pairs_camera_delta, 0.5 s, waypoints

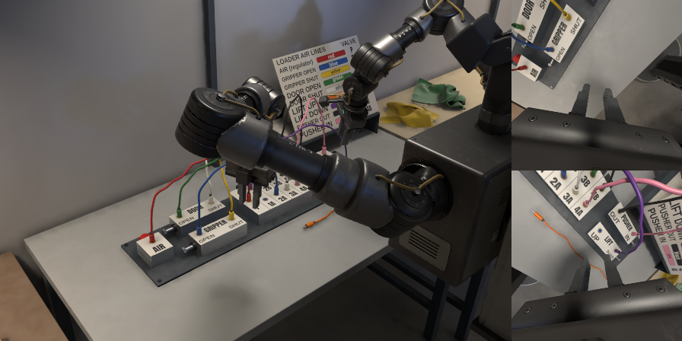R 259 -100 1607, -10 63 77, -18 -77 61, 26. L -16 74 1333, -3 82 57, 89 28 -35, 26. Base. Camera 1002, 0 -85 -53

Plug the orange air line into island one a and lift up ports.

R: position x=+21 y=-20 z=-5 rotation rx=+1.2 ry=-0.3 rz=-7.7 | L: position x=+20 y=-12 z=-18 rotation rx=-5.6 ry=-0.9 rz=+2.2 | base forward=+0 left=+0 turn_left=+0.0
